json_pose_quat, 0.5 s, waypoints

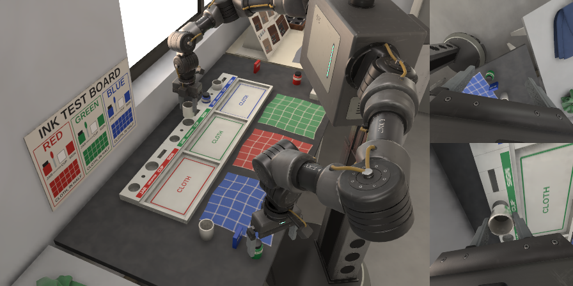R 505 -369 105, 0 0 -100, -87 50 0, 48. L 329 401 222, 0 0 -100, 94 33 0, 110. Base. Camera 535 998 1075, -8 -76 -65, -99 10 0
{"right": {"position": [0.505, -0.369, 0.105], "rotation": [0.000, -0.500, 0.866, 0.001], "gripper": 0.048}, "left": {"position": [0.329, 0.401, 0.222], "rotation": [0.001, 0.578, 0.816, -0.001], "gripper": 0.110}, "base": [0.000, 0.000, 0.000]}

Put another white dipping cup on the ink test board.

{"right": {"position": [0.508, -0.368, 0.081], "rotation": [0.001, -0.496, 0.869, -0.003], "gripper": 0.044}, "left": {"position": [0.328, 0.400, 0.222]}, "base": [0.000, 0.000, 0.001]}
